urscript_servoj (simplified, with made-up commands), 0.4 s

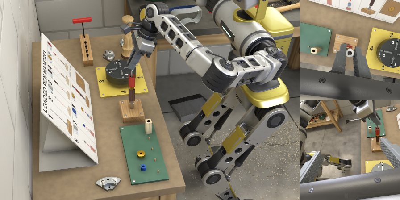R joints 103 44 -58 79 -40 93 -33, 419 -126 391, -14 83 -54, 99 9 -11, 110. L joints 110 27 -83 93 -92 94 60, 501 80 234, 39 -4 -92, -10 -99 0, 15. Torso joints 347. Base. Camera 819 1247 1146, -24 -71 -66, -96 29 3
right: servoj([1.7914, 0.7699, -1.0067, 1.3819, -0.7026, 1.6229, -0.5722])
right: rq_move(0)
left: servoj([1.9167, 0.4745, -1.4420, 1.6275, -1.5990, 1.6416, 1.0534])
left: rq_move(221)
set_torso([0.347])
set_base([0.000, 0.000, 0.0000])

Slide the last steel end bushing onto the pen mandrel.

right: servoj([1.7926, 0.7693, -1.0065, 1.3805, -0.7023, 1.6238, -0.5716])
left: servoj([1.8762, 0.4947, -1.4779, 1.6799, -1.6343, 1.5917, 1.0848])
left: rq_move(254)
